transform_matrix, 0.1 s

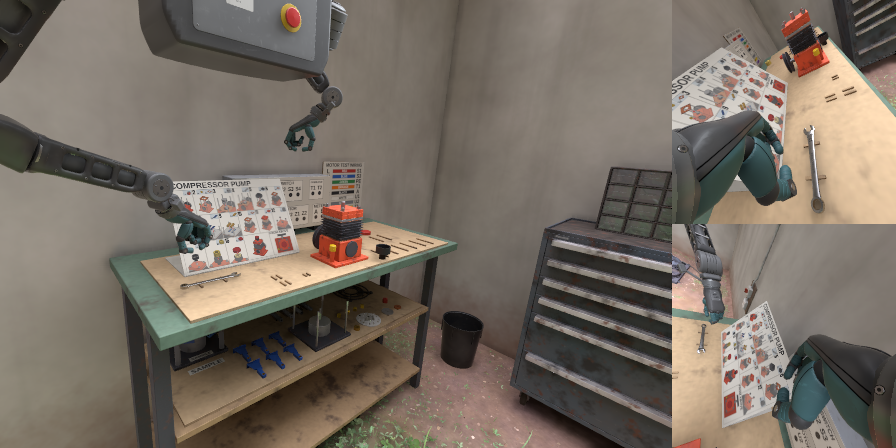R 295 -379 382, 0 1 -100, 65 76 0, 7, tips 17 31 106, 18 62 107, 7 44 74, -10 40 66. L 216 25 104, -1 -1 -100, -37 93 -1, 10, tips 17 -29 107, 18 -65 108, 7 -43 74, -10 -40 66. Base. Camera -673 343 425, 70 -67 -24, -68 -73 6
right matrix: -0.762 0.648 -0.002 0.295 0.648 0.762 0.006 -0.379 0.005 0.003 -1.000 0.382; gripper: 0.007; thumb: 0.017 0.031 0.106; index: 0.018 0.062 0.107; middle: 0.007 0.044 0.074; ring: -0.010 0.040 0.066
left matrix: -0.928 -0.374 -0.009 0.216 -0.373 0.928 -0.010 0.025 0.012 -0.006 -1.000 0.104; gripper: 0.010; thumb: 0.017 -0.029 0.107; index: 0.018 -0.065 0.108; middle: 0.007 -0.043 0.074; ring: -0.010 -0.040 0.066
base: 0.000 0.000 0.000

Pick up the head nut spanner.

right gripper: 0.006; middle: 0.007 0.044 0.073
left matrix: -0.798 -0.603 -0.002 0.213 -0.603 0.798 -0.003 0.018 0.003 -0.002 -1.000 0.090; index: 0.017 -0.065 0.108; ring: -0.010 -0.041 0.066
